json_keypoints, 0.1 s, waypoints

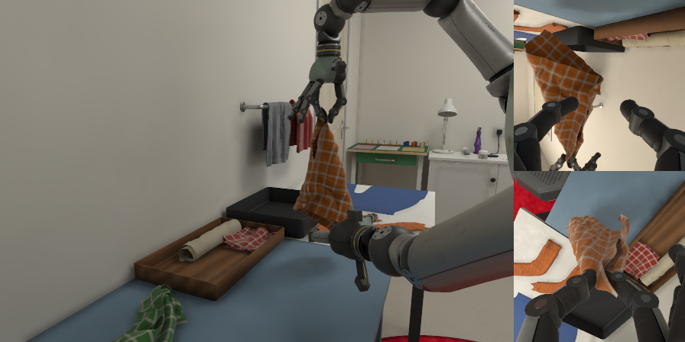R 534 -49 411, 0 -1 -100, 76 64 0, 0, tips 0 -10 145, 23 77 145, 0 3 148, -23 89 140. L 468 140 173, 63 -75 -22, 76 64 0, 44, tips 0 32 145, 23 -102 129, 0 -30 146, -23 -103 129. Camera 283 869 448, 43 -88 -19, -90 -44 0
{"right": {"points": [534.2, -47.4, 531.3, 526.8, -55.1, 411.4, 542.1, -42.2, 411.3], "thumb": [0.0, -9.8, 145.4], "index": [23.0, 77.4, 145.0], "middle": [0.0, 3.1, 147.9], "ring": [-23.0, 88.5, 140.4]}, "left": {"points": [392.8, 229.6, 199.3, 492.7, 160.6, 173.3, 443.9, 119.4, 173.6], "thumb": [0.0, 31.7, 144.9], "index": [23.0, -102.1, 128.9], "middle": [0.0, -29.9, 146.4], "ring": [-23.0, -102.6, 129.2]}}

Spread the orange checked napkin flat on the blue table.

{"right": {"points": [535.1, -47.7, 530.8, 527.0, -55.6, 410.9, 542.2, -42.6, 410.7], "thumb": [0.0, 1.2, 139.5], "index": [23.0, 78.4, 144.7], "middle": [0.0, -16.0, 137.5], "ring": [-23.0, 89.4, 139.6]}, "left": {"points": [393.8, 230.3, 199.7, 493.1, 160.4, 173.4, 443.5, 119.5, 173.5], "thumb": [0.0, 32.0, 144.8], "index": [23.0, -102.6, 128.7], "middle": [0.0, -31.0, 146.4], "ring": [-23.0, -102.8, 128.9]}}
